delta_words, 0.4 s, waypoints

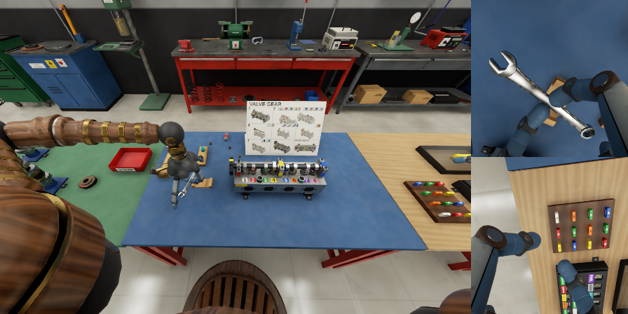R 863 434 241, 0 100 0, 79 0 61, 39, tips 0 -29 179, 145 0 158, 0 29 178, -140 0 163. L -212 617 399, 0 100 0, -96 0 28, 7, tips 0 13 162, 130 0 170, 0 -14 162, -130 0 170. Base. Head 10 48. Camera 691, 0 75 66, 100 0 0

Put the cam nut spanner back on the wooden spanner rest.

R right 0 tipaway 0 close 1t500500500i500500500m500500500r494500494 L right 8 down 4 away 12 cw 31 close 7t500498499i500500500m500504497r500500500 B500500500
